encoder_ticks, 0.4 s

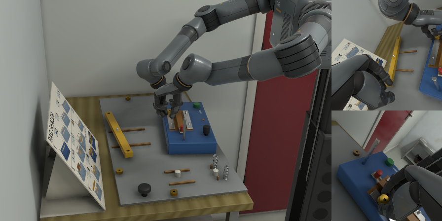R joints 63 28 -81 70 94 -100 -146, 502 -123 90, 1 0 -100, -93 -36 -1, 17, tips 16 30 123, 25 65 125, 6 62 124, -13 40 64. L joints 57 77 -84 125 42 -36 48, 521 150 207, -1 0 -100, -82 57 1, 12, tips 16 -33 124, 25 -61 125, 6 -61 124, -13 -40 67. Torso joints 851. Base. Camera 591 1430 840, -4 -90 -44, -100 3 3
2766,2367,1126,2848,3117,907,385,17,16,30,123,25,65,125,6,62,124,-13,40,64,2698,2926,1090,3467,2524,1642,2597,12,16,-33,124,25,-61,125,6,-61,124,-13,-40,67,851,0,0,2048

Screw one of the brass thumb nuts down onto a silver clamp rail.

2694,2478,1235,2889,3252,1076,779,2,19,42,120,24,57,123,6,58,122,-13,41,60,2696,2927,1091,3468,2522,1642,2599,12,16,-33,124,25,-61,125,6,-61,125,-13,-40,66,851,0,0,2048
